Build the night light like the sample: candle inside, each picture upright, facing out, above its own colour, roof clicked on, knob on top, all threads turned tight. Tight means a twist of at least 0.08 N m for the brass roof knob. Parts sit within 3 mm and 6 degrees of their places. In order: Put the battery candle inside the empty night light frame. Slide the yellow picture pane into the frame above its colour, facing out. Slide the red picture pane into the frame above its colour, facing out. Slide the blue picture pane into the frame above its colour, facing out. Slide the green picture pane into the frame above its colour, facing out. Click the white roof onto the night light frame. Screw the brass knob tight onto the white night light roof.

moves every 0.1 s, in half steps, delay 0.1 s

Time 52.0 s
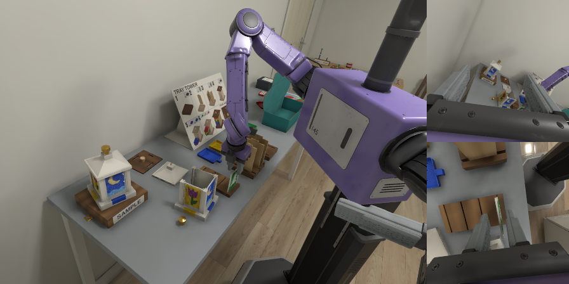C532 R540649441515597521583500444030e532530481 L536555295421513560552462576094e650587284

hold
hold
R500500500500500500470
hold
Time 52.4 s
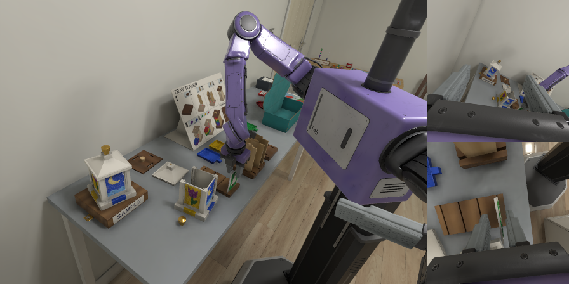C532 R540651441514597521583500444030e531531480 L536555295421513560552462576094e650587284

hold
hold
hold
hold
R500482500
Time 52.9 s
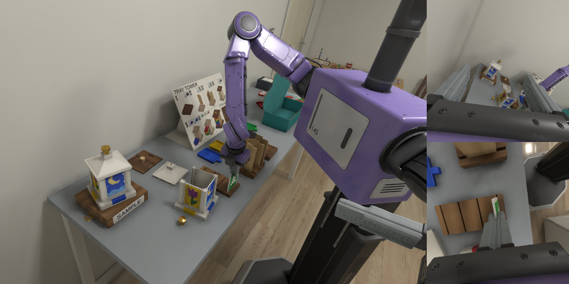C532 R540651441515597521583500444003e531531480 L536555295421513560552462576094e650587284

R500460500
R496428502500496500500e534458536
R492408506500488500500e545452549
R480406514500466500500e547460557
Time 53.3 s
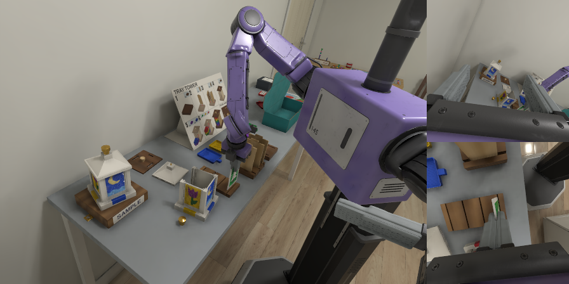C532 R539644441514597521584500445003e534528482 L536555295421513560552462576094e650587284

R464420520500442500500e541474553
R450436521500418500500e529492552
R438448519500404500500e523504552
R430454515498398500500e519514554
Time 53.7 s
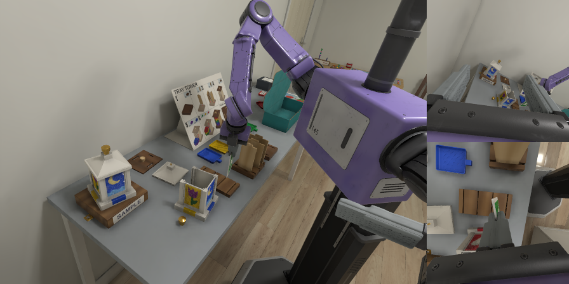C532 R533630444506597524597499477003e541522492 L536555295421513560552462576094e650587284

R428458513498396500500e519522558
R428458511498396500500e517530562
R430460511498394500500
R436462509498394500500
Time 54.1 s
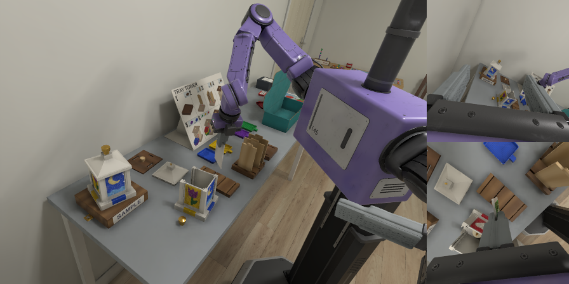C532 R521623446492597522593499537003e545526502 L536555295421513560552462576094e650587284

R442464507498394500500
R452468503498396500500e523550558
R460470495498396498500e519550552
R466476488500396498500e513546540
